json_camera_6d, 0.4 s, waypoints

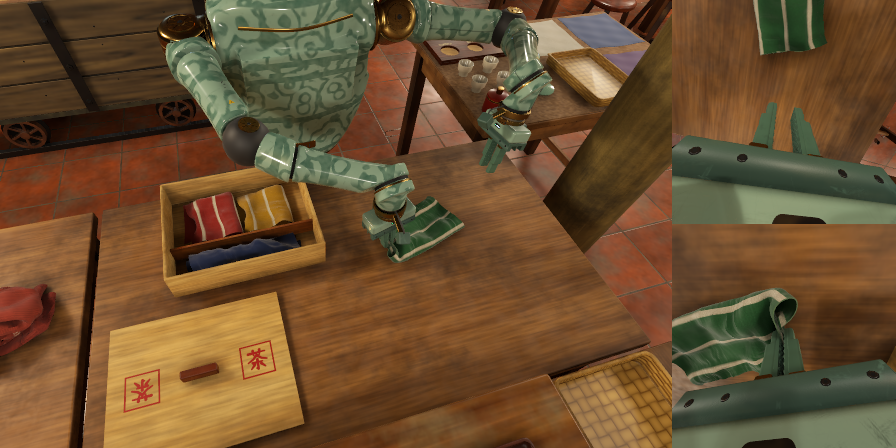R 123 40 948, 6 58 81, -88 42 -23, 3. L 372 -145 963, -13 73 67, -29 -68 68, 20. Base. Camera 813, 3 -60 -80
{"right": {"position": [0.123, 0.040, 0.948], "rotation": [0.470, 0.702, -0.535, -0.881, 0.416, -0.227], "gripper": 0.003}, "left": {"position": [0.372, -0.145, 0.963], "rotation": [-0.949, 0.108, -0.296, -0.289, -0.677, 0.677], "gripper": 0.020}, "base": [0.000, 0.000, 0.000]}

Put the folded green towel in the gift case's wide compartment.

{"right": {"position": [0.121, -0.070, 0.882], "rotation": [0.364, 0.708, -0.605, -0.931, 0.295, -0.214], "gripper": 0.003}, "left": {"position": [0.372, -0.152, 0.955], "rotation": [-0.949, 0.108, -0.296, -0.289, -0.677, 0.677], "gripper": 0.020}, "base": [0.000, 0.000, 0.000]}
